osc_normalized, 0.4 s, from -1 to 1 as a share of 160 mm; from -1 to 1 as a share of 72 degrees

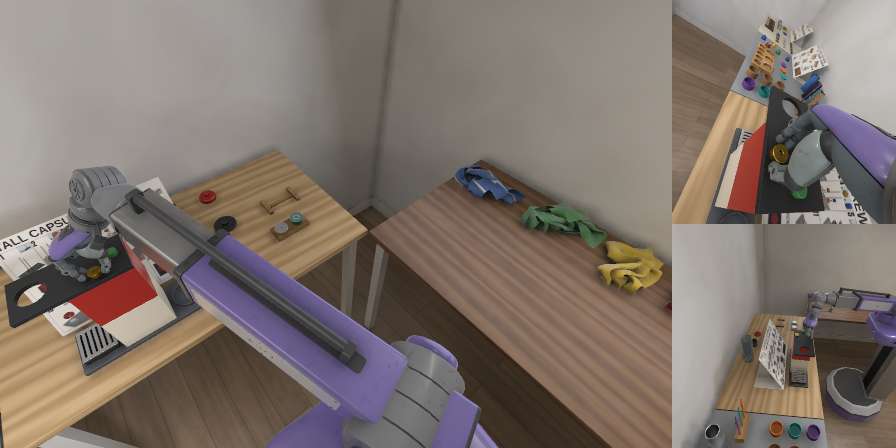R 625 357 308, 0 0 -100, 28 96 0, 29, tips 15 26 122, 24 69 123, 6 69 123, -8 31 78, -18 32 69. Base. Camera 22 129 894, 55 -36 -75, -55 -84 0

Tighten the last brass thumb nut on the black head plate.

[0.000, 0.000, 0.000, 0.000, 0.000, 0.000, 0.63, -0.001, 0.037, 0.000, 0.000, -0.031, 0.000, 0.000, -0.031, 0.000, 0.000, 0.000, 0.000, 0.000, 0.000, 0.000, 0.000, 0.000, 0.000]
